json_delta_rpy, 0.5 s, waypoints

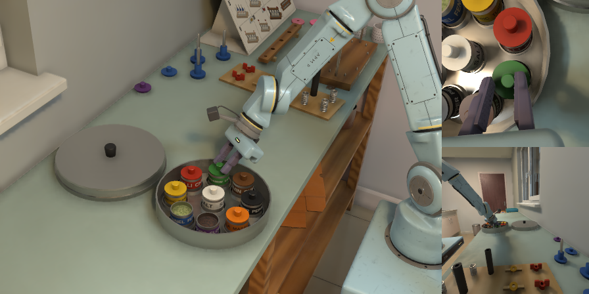R 532 96 63, 38 51 -77, 80 -60 -1, 26. Camera 77 1107 920, 33 -73 -59, -89 -44 5

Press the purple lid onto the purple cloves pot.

{"arm": {"position": {"x": 56.9, "y": -43.4, "z": 44.7}, "rotation": {"roll": 1.0, "pitch": -1.3, "yaw": -9.5}}}
